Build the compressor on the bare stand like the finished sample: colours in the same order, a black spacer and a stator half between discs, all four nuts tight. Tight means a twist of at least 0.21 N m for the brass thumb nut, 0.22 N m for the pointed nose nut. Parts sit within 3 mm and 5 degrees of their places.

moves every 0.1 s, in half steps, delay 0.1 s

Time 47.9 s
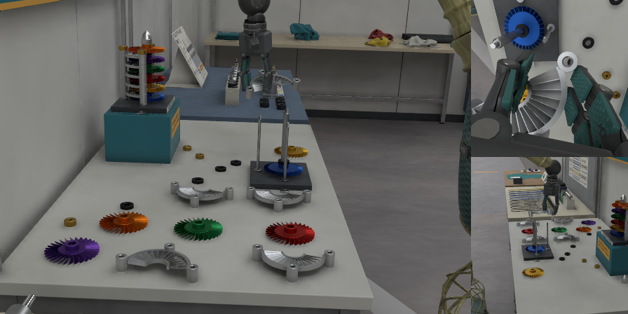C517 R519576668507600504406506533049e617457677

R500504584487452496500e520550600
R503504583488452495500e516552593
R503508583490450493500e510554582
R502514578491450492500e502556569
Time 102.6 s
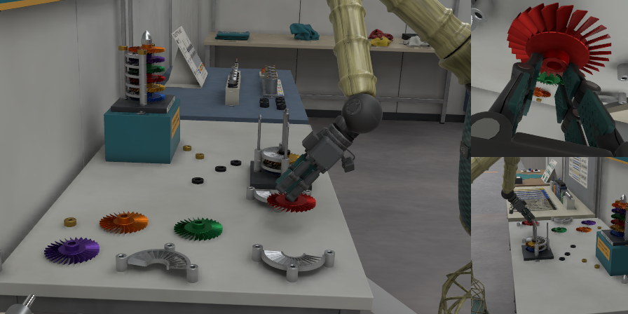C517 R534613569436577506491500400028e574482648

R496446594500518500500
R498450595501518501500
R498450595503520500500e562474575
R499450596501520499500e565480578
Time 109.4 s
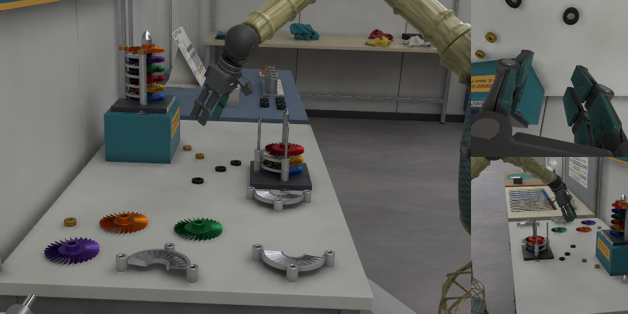C517 R484593648461588526446501416050e590490697

R480604498499500501500e453548487
R494606497e457552494
R500602500e463548493
R503584503
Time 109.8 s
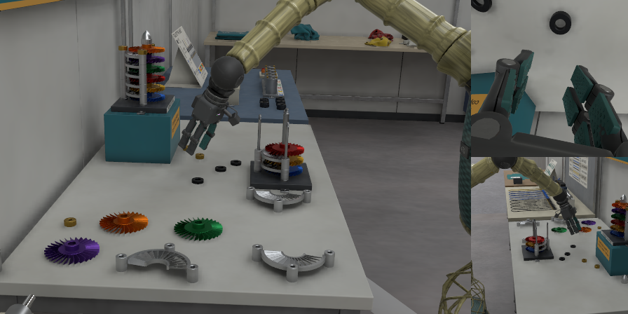C517 R476617646462589525446500416050e579501693

R504558501
R501528499
R501508499
hold
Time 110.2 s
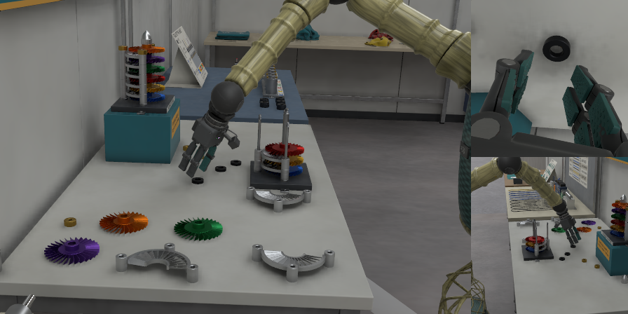C517 R476630646462589524446500416050e574507691

hold
R501510501
R501520501
R500524500
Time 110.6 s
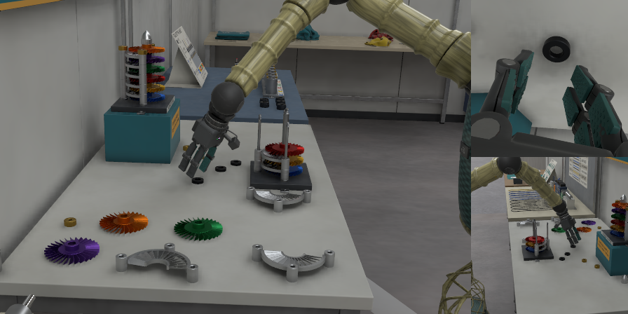C517 R476631646462589524446500416050e573507691

R500520500e493516505
R501512499e497512506
Re500504503
hold
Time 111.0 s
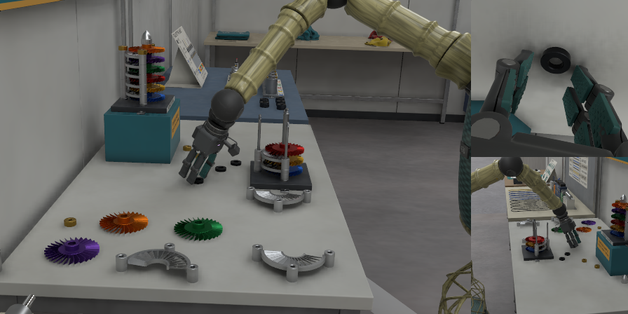C517 R476635647462589525446500416050e572510691

R500498500500500500460
R500498500499500499460
R500500500499500499460
R500500500500500500462
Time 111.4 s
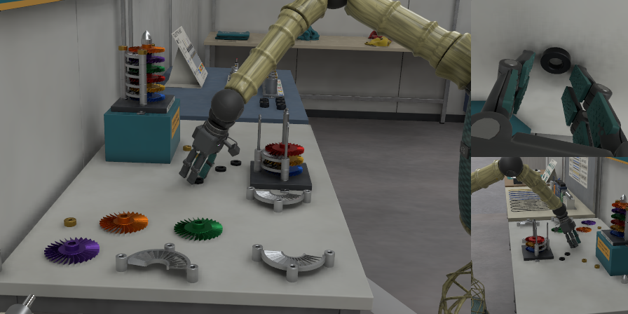C517 R476635647462589524446500416038e572510691

hold
hold
hold
hold
R501474499
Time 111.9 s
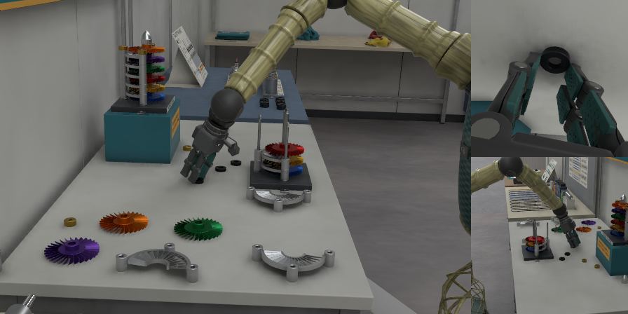C517 R476635647462589524446500416033e572510691

R501446499
R500416500e529460510
R500400500e535456512
R499392499e539454511
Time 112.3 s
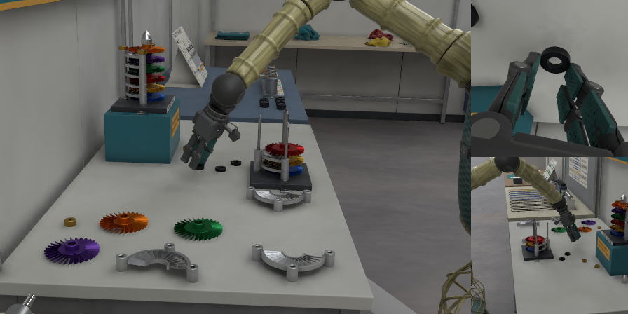C517 R476622647462589524446500416033e576504692

R503392500e540456509
R514394502e546454515
R530400506e552454520
R554416512e562458530
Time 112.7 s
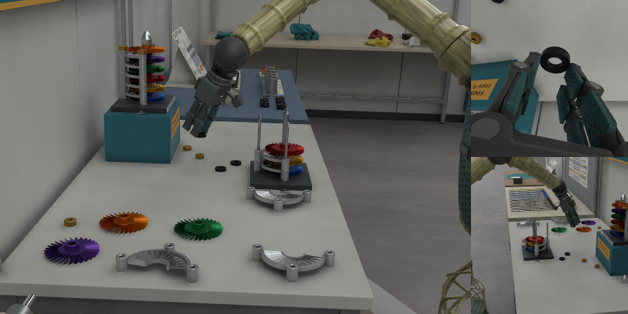C517 R478599647462589524447500415033e586494695

R576432518e573462539
R592452521e577468546
R599468522e577476549
R603478523e579482550
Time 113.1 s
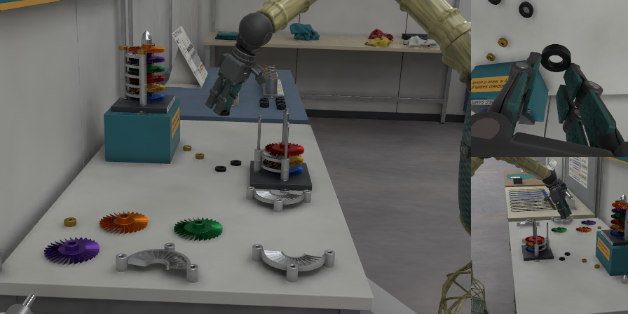C517 R495586651461589524447499415031e601486704

R603478523e582488550
R606478523e585492550
R604478522e586498548
R602480522e586502548
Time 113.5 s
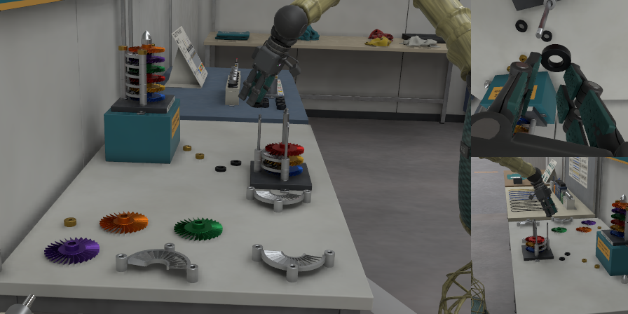C517 R518581655461589524447499415031e620483715

R596484519e580508546
R573498515e555512534
R547514510
R520516505
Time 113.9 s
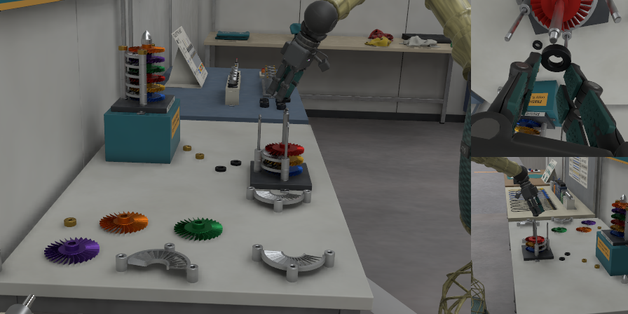C517 R536579659461589524447499415031e636485725

hold
hold
hold
hold
R497512500
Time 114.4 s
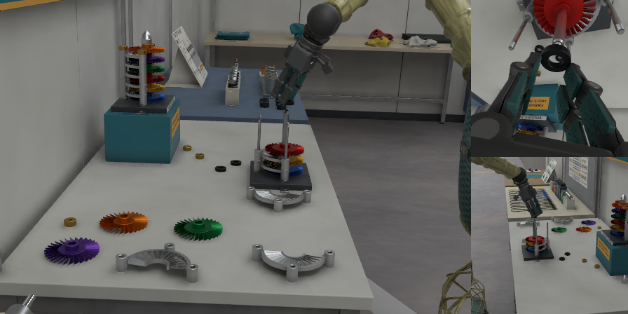C517 R537580660462589524447500415031e638485726

R494526500
R496538499
R499546499e476514503
R501560499e469520504
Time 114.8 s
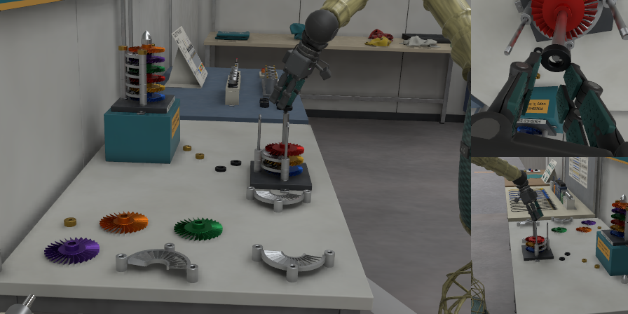C517 R536585660462589524447500416031e635486725

R500574500e463524502
R500580500e459524498
R501574499e460524499
R501554499e469520499
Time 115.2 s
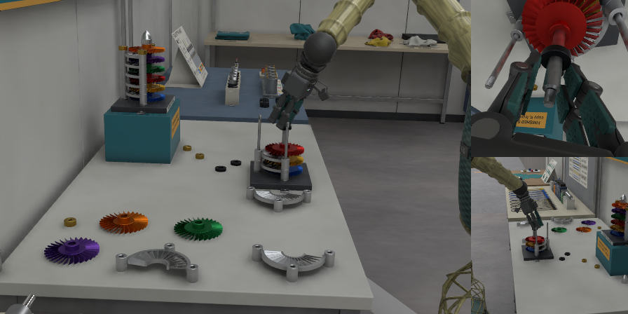C517 R536598660462589524446500416031e627490725

R501534499e480514501
R501514499
hold
hold
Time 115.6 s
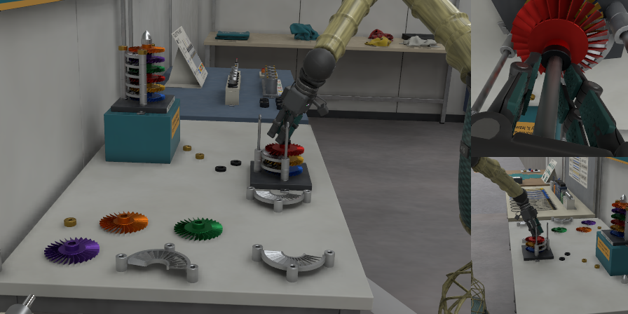C517 R536609660462589524447500415031e622493725

R500500500500500500516
hold
hold
hold
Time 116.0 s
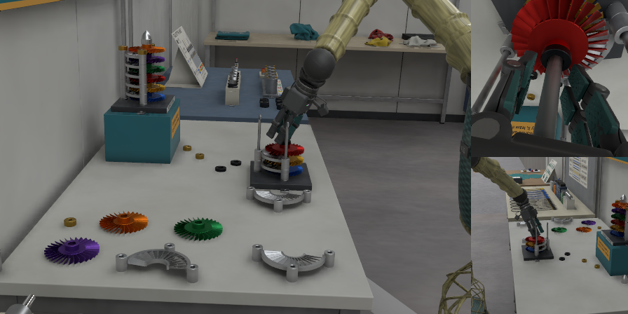C517 R536609660462589524447500415047e622494725

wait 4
R500498497
hold
hold
hold
R500474500
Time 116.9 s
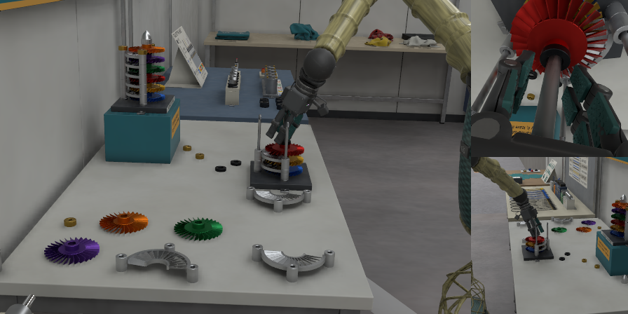C517 R536609660462589524447500415047e622493725

R501446499
R501418499e545474501
R500402497e551472500
R495396490500502497500e542468492
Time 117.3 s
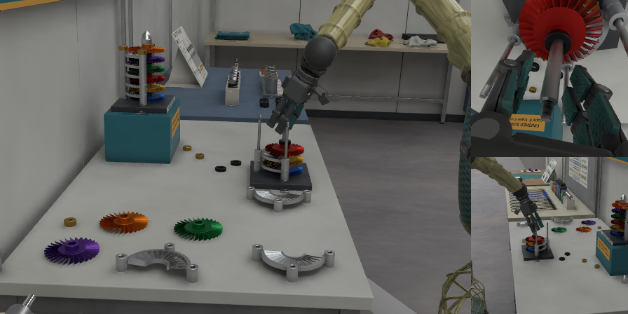C517 R536599660461589524447500415047e628490725

R489402479498506496500e522462476
R474426452495514493500e478454450
R461458424492520488500e434452424
R452496410491524486500e408462414
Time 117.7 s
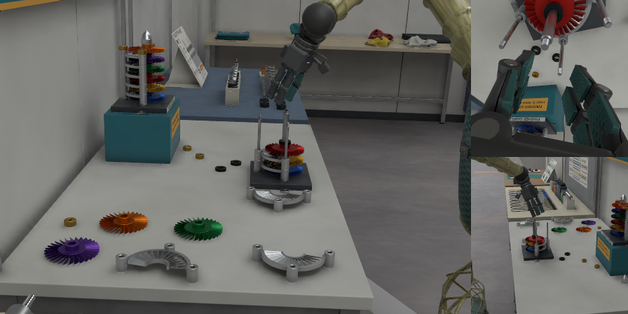C517 R534578655465591524442499418047e632481720

R450520406489526488497e400480414
R453530409487524488500e401494418
R453532409487524488500e406504425
R452532407485526489500e410514429
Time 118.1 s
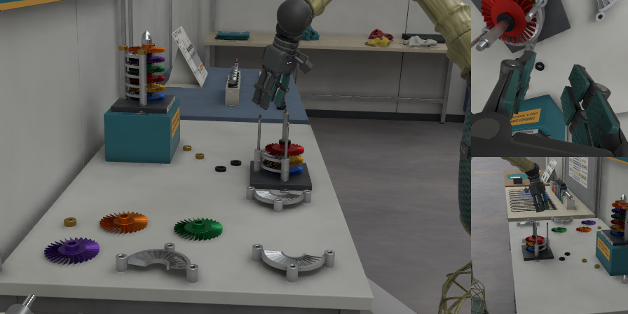C517 R524580635479595522428501430044e611476701

R452534407484526491500e417522433
R452534407484524491500e422526437
R452534407484524491500e425530440
R453534409483526492500e429534444
